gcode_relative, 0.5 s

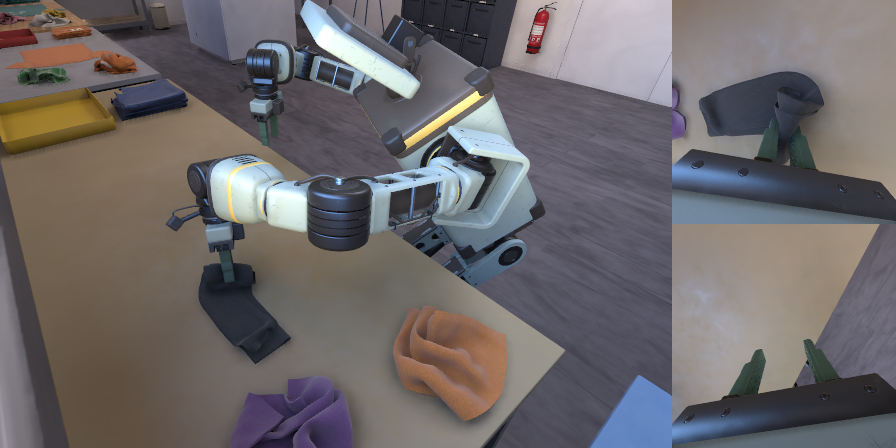R 469 -200 134, 1 0 -100, -45 -89 -1, 54. L 583 262 41, -2 35 -94, 7 -93 -35, 15. Base. Camera 461 872 626, -14 -78 -61, -98 17 0

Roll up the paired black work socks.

T2 G91 G1 X-0.9 Y8.0 Z12.2 A-19.0 B-1.6 C4.6 S12.7
